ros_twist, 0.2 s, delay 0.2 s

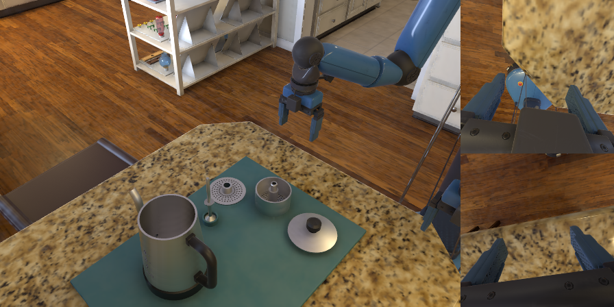R 449 -387 982, 0 0 -100, 0 100 0, 94. L 528 62 982, 0 0 -100, 0 -100 0, 94. Base. Camera 1177 86 1629, -53 -54 -66, -71 71 -1

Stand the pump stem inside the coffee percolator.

right_twist: {linear: {x: 0.007, y: -0.024, z: 0.030}, angular: {x: -0.03, y: -0.08, z: 0.26}}
right_gripper: {position: 0.094}
left_twist: {linear: {x: 0.000, y: 0.000, z: 0.000}, angular: {x: 0.00, y: 0.00, z: 0.00}}
left_gripper: {position: 0.094}
cmd_vel: {linear: {x: 0.000, y: 0.000}, angular: {z: 0.00}}
